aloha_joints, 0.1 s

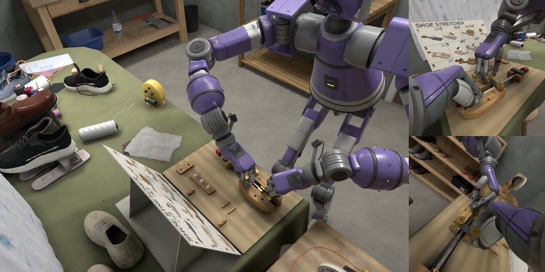R joints 106 43 -96 97 103 -43 -43, 488 -56 802, 1 3 -100, 8 100 3, 25, tips 15 27 125, 23 66 126, 6 67 125, -10 40 66. L joints 56 45 -47 116 54 -45 30, 458 34 801, -11 -48 -87, -88 45 -14, 0, tips 15 -42 124, 22 -51 126, 4 -50 125, -11 -46 118. Torso joints 374. Base. Camera 1008 325 1595, -50 -53 -68, -67 74 -8
[0.982, 0.780, -0.819, 2.019, 0.950, -0.790, 0.524, 0.00, 0.015, -0.042, 0.124, 0.022, -0.051, 0.126, 0.004, -0.050, 0.125, -0.011, -0.046, 0.118, 1.855, 0.745, -1.683, 1.694, 1.796, -0.753, -0.745, 0.26, 0.015, 0.027, 0.125, 0.023, 0.066, 0.126, 0.006, 0.067, 0.125, -0.010, 0.040, 0.066, 0.374, 0.000, 0.000, 0.000]

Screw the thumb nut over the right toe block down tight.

[0.975, 0.780, -0.825, 2.004, 0.962, -0.781, 0.513, 0.00, 0.016, -0.045, 0.123, 0.021, -0.047, 0.124, 0.004, -0.050, 0.124, -0.012, -0.052, 0.122, 1.831, 0.624, -1.619, 1.473, 2.026, -1.050, -1.276, 0.25, 0.015, 0.026, 0.125, 0.023, 0.066, 0.126, 0.006, 0.067, 0.126, -0.010, 0.040, 0.065, 0.374, 0.000, 0.000, 0.000]
